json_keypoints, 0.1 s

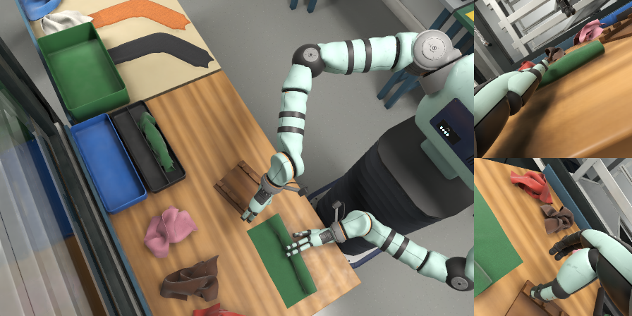R 586 -141 902, 0 0 -100, 97 26 0, 55, tips 12 6 105, 18 73 106, 4 73 105. L 479 -13 772, 45 -30 -84, -89 -10 -44, 26, tips 47 -87 62, 23 -121 81, 4 -129 84. Base. Camera 854 40 1938, -27 -31 -91, -86 49 8
{"right": {"points": [586.5, -140.7, 1022.0, 549.7, -150.6, 902.2, 622.2, -131.2, 901.8], "thumb": [12.2, 5.6, 104.9], "index": [17.7, 73.2, 105.7], "middle": [3.6, 73.4, 105.4]}, "left": {"points": [425.3, 22.5, 873.3, 458.6, -15.5, 762.1, 499.5, -11.1, 782.3], "thumb": [46.9, -87.1, 62.2], "index": [22.5, -121.5, 80.6], "middle": [4.4, -129.4, 84.1]}, "base": [0.0, 0.0, 0.000]}

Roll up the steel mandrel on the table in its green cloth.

{"right": {"points": [587.2, -140.9, 1021.6, 550.3, -150.9, 901.8, 622.9, -131.5, 901.5], "thumb": [12.8, 5.2, 105.1], "index": [17.7, 73.4, 105.7], "middle": [3.6, 73.6, 105.4]}, "left": {"points": [437.0, 22.0, 870.5, 475.5, -15.7, 762.2, 502.6, -12.7, 775.0], "thumb": [47.5, -87.3, 62.3], "index": [22.5, -120.2, 82.3], "middle": [1.6, -121.6, 92.2]}, "base": [0.0, 0.2, 0.000]}
